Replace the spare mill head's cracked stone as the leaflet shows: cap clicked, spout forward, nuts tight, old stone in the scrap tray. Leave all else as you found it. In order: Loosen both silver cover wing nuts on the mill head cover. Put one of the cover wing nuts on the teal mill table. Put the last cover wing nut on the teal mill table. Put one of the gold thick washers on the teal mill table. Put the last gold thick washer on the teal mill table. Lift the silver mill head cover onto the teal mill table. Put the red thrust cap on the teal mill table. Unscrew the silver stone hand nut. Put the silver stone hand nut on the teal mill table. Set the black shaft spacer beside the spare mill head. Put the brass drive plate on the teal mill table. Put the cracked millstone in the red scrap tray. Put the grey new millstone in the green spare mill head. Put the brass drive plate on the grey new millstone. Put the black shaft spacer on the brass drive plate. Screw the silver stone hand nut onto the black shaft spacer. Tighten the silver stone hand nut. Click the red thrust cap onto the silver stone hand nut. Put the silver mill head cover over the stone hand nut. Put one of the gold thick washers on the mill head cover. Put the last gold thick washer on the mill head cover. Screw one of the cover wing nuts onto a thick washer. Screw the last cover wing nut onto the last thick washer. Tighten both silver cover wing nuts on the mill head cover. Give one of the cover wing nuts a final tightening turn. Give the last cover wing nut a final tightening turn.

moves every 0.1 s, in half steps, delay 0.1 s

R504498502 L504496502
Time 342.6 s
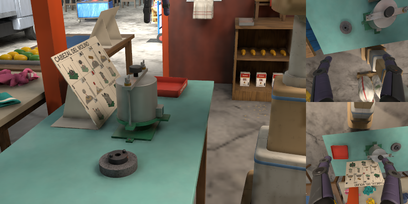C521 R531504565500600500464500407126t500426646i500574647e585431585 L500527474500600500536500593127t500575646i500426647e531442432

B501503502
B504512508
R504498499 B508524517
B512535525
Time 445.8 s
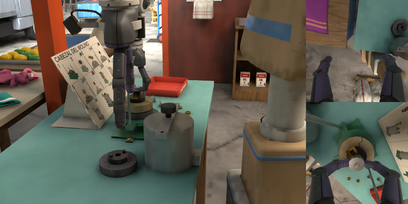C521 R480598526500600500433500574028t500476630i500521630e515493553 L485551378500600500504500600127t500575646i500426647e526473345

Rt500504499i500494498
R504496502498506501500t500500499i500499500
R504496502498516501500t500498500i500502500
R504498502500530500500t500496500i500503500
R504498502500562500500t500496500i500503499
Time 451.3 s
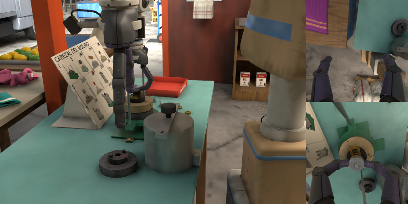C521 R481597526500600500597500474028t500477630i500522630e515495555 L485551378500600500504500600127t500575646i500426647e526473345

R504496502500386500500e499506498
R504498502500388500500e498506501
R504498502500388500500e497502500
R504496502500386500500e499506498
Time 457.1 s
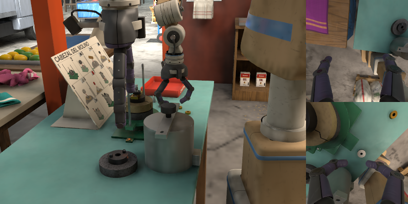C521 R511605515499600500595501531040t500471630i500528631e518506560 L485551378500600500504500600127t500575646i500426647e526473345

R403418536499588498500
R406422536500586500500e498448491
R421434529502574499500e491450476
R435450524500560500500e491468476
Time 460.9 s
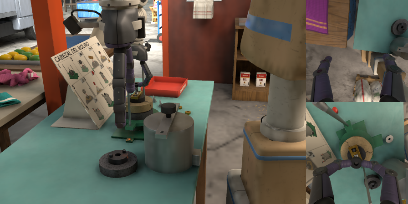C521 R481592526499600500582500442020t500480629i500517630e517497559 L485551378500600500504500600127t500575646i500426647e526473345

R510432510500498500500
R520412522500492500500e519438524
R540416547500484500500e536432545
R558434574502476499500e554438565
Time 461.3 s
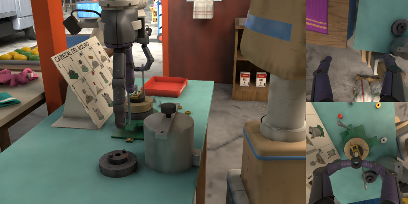C521 R483578529499600500584501445020t500480629i500517630e519490562 L485551378500600500504500600127t500575646i500426647e526473345

R573466593500470497500e566464577
R580496598500466497500e572492581
R579532596500466497500e571524579
R569560583500470497500e558546564
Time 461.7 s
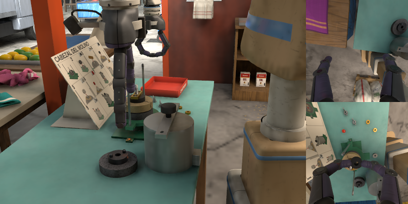C521 R498573548499600500594501465020t500480629i500517630e533482579 L485551378500600500504500600127t500575646i500426647e526473345

R549590558502480499500e533556538
R530612535500488500500e509568518
R514624514e487576500
R505626503e479578486
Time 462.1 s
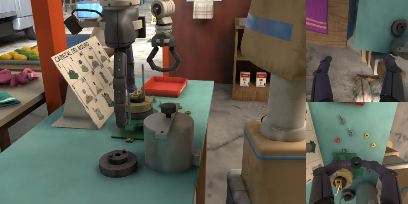C521 R507597559501600499598499478020t500480629i500517630e541497588 L485551378500600500504500600127t500575646i500426647e526472345

R502628499e474580477
R500624497
R500612497
R500592497
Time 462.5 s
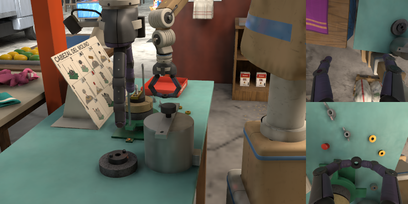C521 R507620559501600500598499478020t500480629i500517630e537509584 L485551378500600500504500600127t500575646i500426647e526473345

R500564497
R500540497e499538486
R500520497e501524492
Re502512496
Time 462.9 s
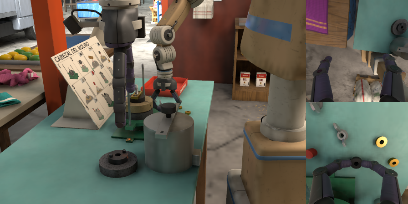C521 R507634559501600500597499478020t500480629i500517630e535521579 L485551378500600500504500600127t500575646i500426647e526473345

R500498497501500502500
hold
hold
R502496499t500506497i500489495
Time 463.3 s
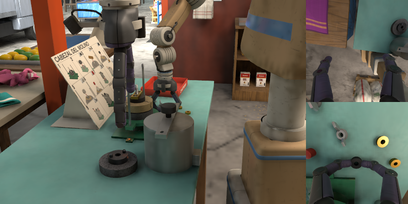C521 R506634559500600500597500478020t500480629i500517630e535521579 L485551378500600500504500600127t500575646i500426647e526473345

R502494499t500502499i500496498
Rt500499500i500501500
R503494500t500497500i500503500
R503494500t500495500i500505500
R502490499t500493500i500509500
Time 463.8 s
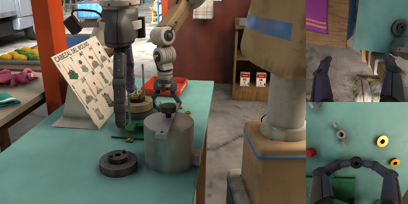C521 R507633559500600500597500478025t500477630i500519630e536520580 L485551378500600500504500600127t500575646i500426647e526473345

R502466499t500497500i500507500
R502436499i500504500
R503400500
R503376500
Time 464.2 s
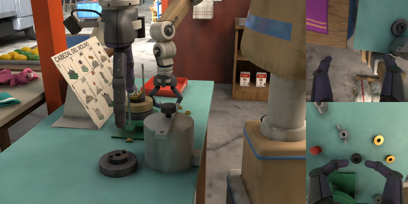C521 R506624559500600500597500478037t500473630i500526630e538513584 L485551378500600500504500600127t500575646i500426647e526473345

R503364498
R503364490
R504378469e497440502
R505396445e479448486
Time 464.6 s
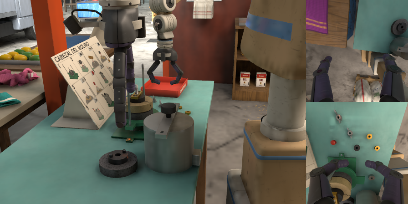C521 R506597557498600500597501478036t500473630i500526630e542500589 L485551378500600500504500600127t500575646i500426647e526473345

R501434415e449458461
R490462391e423462431
R456478390e412472411
R423484406e420484405
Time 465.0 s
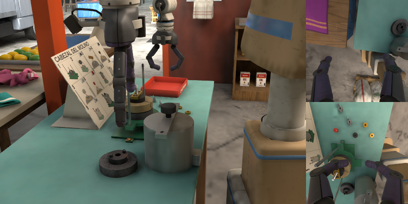C521 R505585539499600500598501478036t500473630i500526630e529492577 L485551378500600500504500600127t500575646i500426647e526473345

R401484433
R401490459
R425512480
R454540493
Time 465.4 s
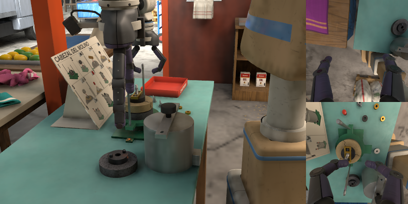C521 R485583526501600500597499478036t500473630i500526630e518492560 L485551378500600500504500600127t500575646i500426647e526473345

R481572502
R495590504
R502578503
R502550503
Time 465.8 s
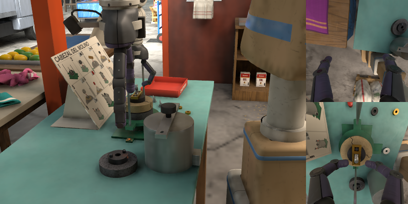C521 R481596526501600500597499478036t500473630i500526630e516500557 L485551378500600500504500600127t500575646i500426647e526473345

R504526502
hold
hold
Rt500500501
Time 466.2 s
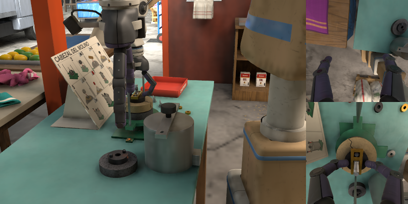C521 R481603526500600500597500478036t500473629i500526630e516504556 L485551377500600500504500600127t500575646i500426647e526473345

Rt500507501i500496501
Rt500506501
Ri500495500
Rt500502500i500495500
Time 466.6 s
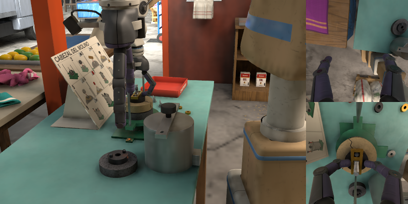C521 R481603526500600500597500478028t500478630i500523630e516504556 L485551377500600500504500600127t500575646i500426647e526473345

Rt500497500i500495500
Rt500496500i500495500
Rt500499499i500498499
Rt500504498i500495497
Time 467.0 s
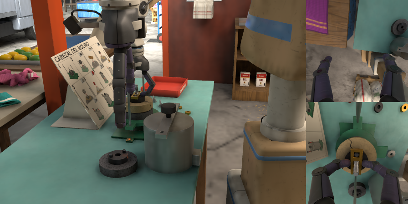C521 R481603526500600500597500478025t500476630i500518630e516504556 L485551377500600500504500600127t500575646i500426647e526473345

Rt500508497i500491495
Ri500490495
Rt500508498i500489496
hold
hold
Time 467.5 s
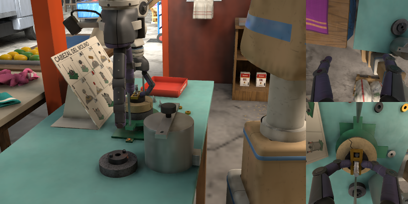C521 R481603526500600500597500478021t500480629i500517630e516504556 L485551378500600500504500600127t500575646i500426647e526473345

Ri500489495
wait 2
R503496500
R503492500
R503480500
R503468500
R503464500
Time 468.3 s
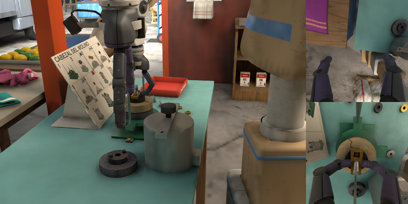C521 R481601526500600500597500478021t500480630i500517630e516502557 L485551378500600500504500600127t500575646i500426647e526473345

R504462502
R502462503
R501462502
R502458499
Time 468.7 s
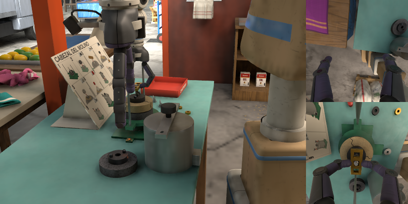C521 R481594526500600500597500478021t500480630i500517630e517498558 L485551378500600500504500600127t500575646i500426647e526473345

R507452499
R522454505
R541466511
R565504515e520498538
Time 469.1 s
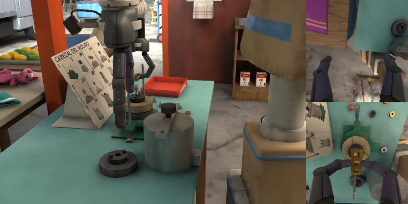C521 R483585526500600500597500478021t500480630i500517630e519493562 L485551377500600500504500600127t500575646i500426647e526473345

R585542520e522516541
R597566523e525538544
R601574522e525550541
R600580520
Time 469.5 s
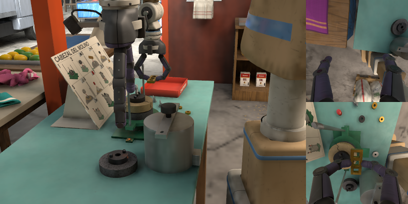C521 R498592530500600500597501478021t500480630i500517630e523497569 L485551378500600500504500600127t500575646i500426647e526473345

R590584518
R576594516
R561604513
R540604509
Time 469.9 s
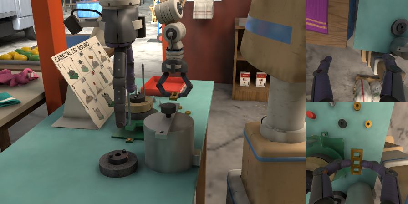C521 R518614534500600500597500478021t500480630i500517630e529514576 L485551378500600500504500600127t500575646i500426647e526473345

R524594504e509558485
R510570503
R503544500
R500520500
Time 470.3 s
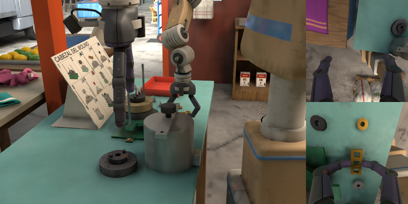C521 R522632535501600500597499478021t500480630i500517630e530524573 L485551378500600500504500600127t500575646i500426647e526473345

hold
hold
hold
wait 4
Rt500504498i500494497
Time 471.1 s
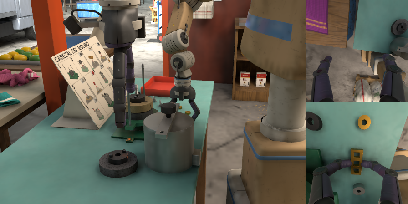C521 R521633535500600500597500478021t500479630i500517630e530524573 L485551378500600500504500600127t500575646i500426647e526473345

R502496499t500499500i500499500
R502494499t500498500i500502500
Rt500496500i500504500
R501494502t500491500i500511500
R501490502t500487505i500523512
R503466500t500478515i500530516
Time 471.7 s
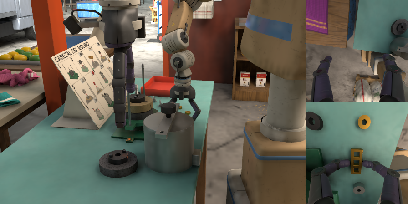C521 R521633535500600500597500478031t500474630i500522630e530524573 L485551378500600500504500600127t500575646i500426647e526473345

R499438498500504500500t500471514i500536512
R488408497500518500500t500471509i500529505
R472386494500538500500t500480502i500518501e487428510
R451394490500568500500t500489500i500507500
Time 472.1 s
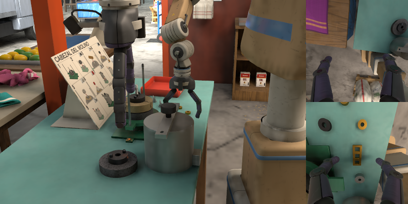C521 R520618534499600500595501470110t500438646i500564647e530513577 L485551378500600500504500600127t500575646i500426647e526473345

R432412485500594497500
R422430482500610497500
R418444481500612497500
R420452482500610500500
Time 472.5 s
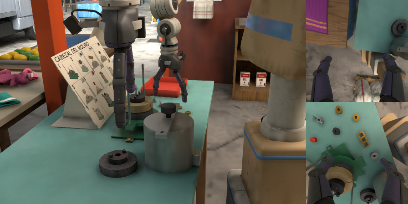C521 R507603532500600500564500423121t500431646i500569647e527506574 L485551378500600500504500600127t500575646i500426647e526473345

R421452484500610500500e469476458
R421452484500612500500e465460449
R425454483500606500500e467458445 Le495502504
R443464486501580502500e475472456
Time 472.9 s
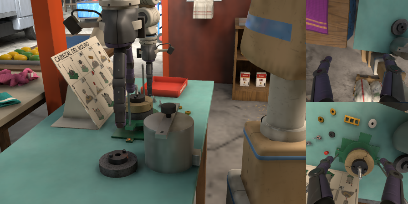C521 R490593528500600500489500401121t500431646i500569647e521501566 L485551378500600500504500600127t500575646i500426647e526473345

R464476493501552502500e484484470
R480486498501530502500e490488477
R492490499500516500500e493490488
R498496501500508500500e495494491
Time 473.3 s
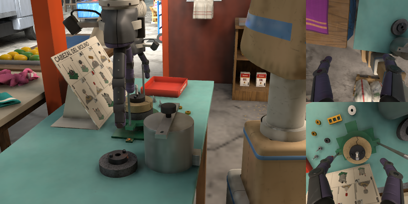C521 R481588526500600500448500414121t500431646i500569647e517496559 L485551378500600500504500600127t500575646i500426647e526473345

R500496500
hold
hold
hold
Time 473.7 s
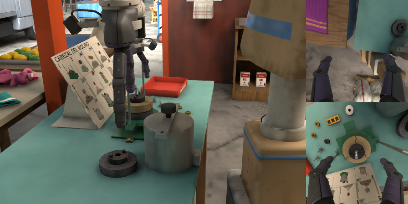C521 R480588526500600500445500416121t500431646i500569647e517495558 L485551378500600500504500600127t500575646i500426647e526473345

hold
hold
hold
R504498502
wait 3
R504526502
R504556502
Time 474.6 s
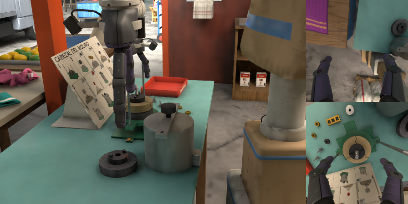C521 R480589526500600500445500416121t500431646i500569647e517496558 L485551378500600500504500600127t500575646i500426647e526473345

R504576502
R501574502
R503564500
R503548500500500503500
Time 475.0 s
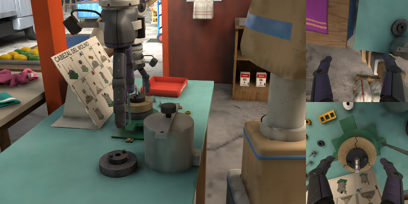C521 R480605526501600500445501416121t500431646i500569647e516506555 L485551378500600500504500600127t500575646i500426647e526473345

R503524500
hold
hold
hold
hold
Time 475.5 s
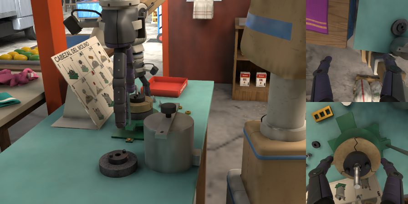C521 R480608526500600500445500416121t500431646i500569647e516508555 L485551378500600500504500600127t500575646i500426647e526473345

Rt500507500i500495500
hold
Ri500495500
Rt500502500i500495500
Ri500495500
Rt500499500i500499500
Rt500513502i500477502
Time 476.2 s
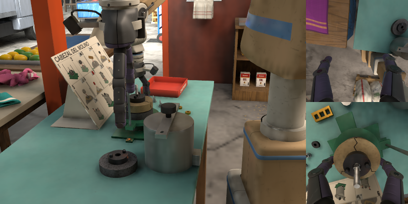C521 R480608526500600500445500416107t500437646i500561646e516508555 L485551378500600500504500600127t500575646i500426647e526473345

Rt500530501i500454497
Rt500542498i500437488
hold
Rt500544496i500437486
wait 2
R504472502
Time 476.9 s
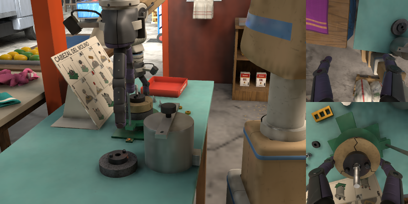C521 R480608526500600500445500416102t500440647i500559647e516508555 L485551378500600500504500600127t500575646i500426647e526473345

R503448500
R503426500
R503414500
R503414500e502444506
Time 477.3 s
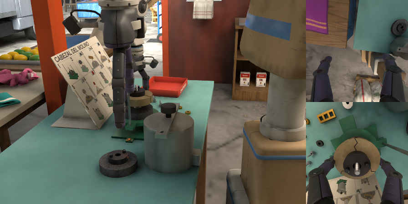C521 R481599526499600500445500416102t500440647i500559647e517501558 L485551378500600500504500600127t500575646i500426647e526473345

R502416499
R502408499e504442499
R504396505e509430498
R512392531500506500500e524420517
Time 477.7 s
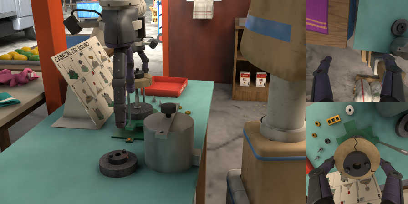C521 R481584526499600500445500416102t500440647i500559647e518492560 L485551378500600500504500600127t500575646i500426647e526473345

R521400562500514500500e537426534
R530432596499520498500e549456558
R536474617499524498500e553490570
R540502631502526499500e557512575
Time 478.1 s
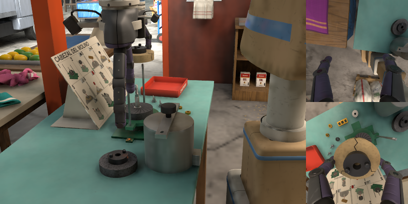C521 R485566540500600500437500422102t500440647i500559647e529479573 L485551377500600500504500600127t500575646i500426647e526473345

R539518630502528499500e556522568
R538530623500526500500e554526559
R538540618500526500500
R537548614502524499500
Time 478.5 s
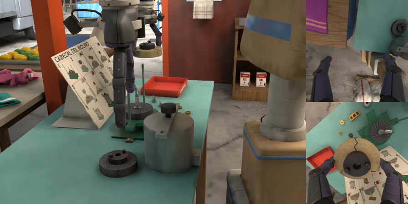C521 R492572567500600499423499436102t500440647i500559647e541484586 L485551378500600500504500600127t500575646i500426647e526473345

R537558611502524499500
R533570599501522502500
R528584587503520500500e514558517
R522598567503514500500
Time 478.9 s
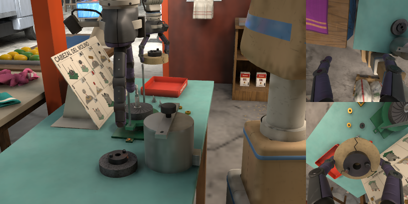C521 R498584587500600499415499448102t500440647i500559647e547491592 L485551378500600500504500600127t500575646i500426647e526473345

R515606544503510500500
R508590519
R504564505
R500530497
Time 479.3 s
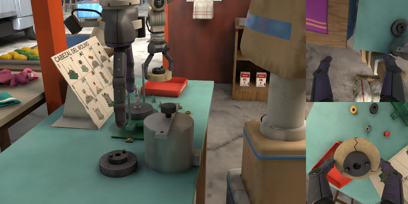C521 R501606598501600500411501455102t500440647i500559647e545504591 L485551378500600500504500600127t500575646i500426647e526473345

hold
hold
hold
hold
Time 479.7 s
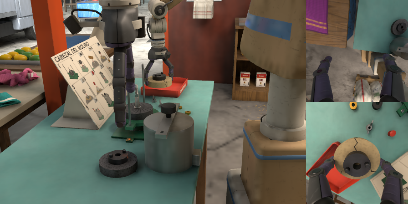C521 R501611598500600500411500455102t500440647i500559647e544506590 L485551378500600500504500600127t500575646i500426647e526473345

hold
R502490496
R501488492
hold
hold
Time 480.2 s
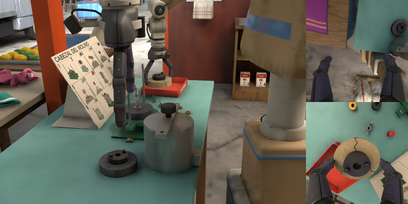C521 R501610597500600500411500455102t500440647i500559647e544506590 L485551378500600500504500600127t500575646i500426647e526473345

hold
B500498500
B498489501
B496476502
B494465502
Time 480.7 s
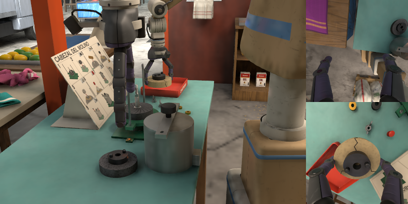C521 R501610599500600501411500454102t500440647i500559647e545506595 L485552380500600500504500600127t500575646i500426647e527473349

R505496509 B494463502
B495468502
B497482501
hold
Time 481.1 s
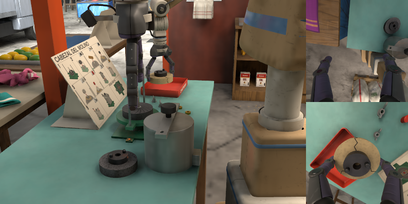C521 R504611615500600500411500454102t500440647i500559647e547506607 L489550395500600499503501600127t500575646i500426647e530473361

hold
hold
hold
hold
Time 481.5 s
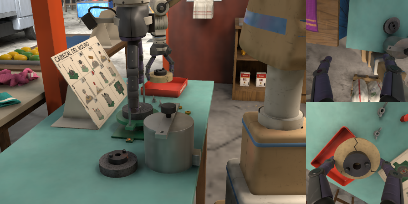C521 R503610613500600500411500454102t500440647i500559647e547506607 L489552393500600500503500600127t500575646i500426647e530473361

hold
hold
hold
hold
